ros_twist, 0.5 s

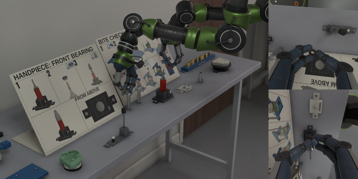R 450 93 150, -7 -1 -100, -98 -17 7, 4, tips 0 -10 144, 12 12 146, -12 10 146. L 415 428 156, 0 -7 -100, -1 100 -7, 3, tips 0 12 144, 12 -11 146, -12 -4 145. Base. Camera -582 1528 817, 60 -69 -41, -76 -65 -1

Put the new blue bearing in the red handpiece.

right_twist: {linear: {x: 0.007, y: 0.058, z: 0.010}, angular: {x: -0.01, y: -0.01, z: 0.09}}
right_gripper: {position: 0.000}
right_thumb: {thumb_x: 0.000, thumb_y: 0.000, thumb_z: 0.000}
right_index: {index_x: 0.000, index_y: 0.000, index_z: 0.000}
right_middle: {middle_x: 0.000, middle_y: 0.000, middle_z: 0.000}
left_twist: {linear: {x: 0.000, y: 0.001, z: 0.000}, angular: {x: 0.00, y: 0.00, z: 0.00}}
left_gripper: {position: 0.000}
left_thumb: {thumb_x: 0.000, thumb_y: 0.000, thumb_z: 0.000}
left_index: {index_x: 0.000, index_y: 0.000, index_z: 0.000}
left_middle: {middle_x: 0.000, middle_y: 0.000, middle_z: 0.000}
cmd_vel: {linear: {x: 0.000, y: 0.000}, angular: {z: 0.000}}
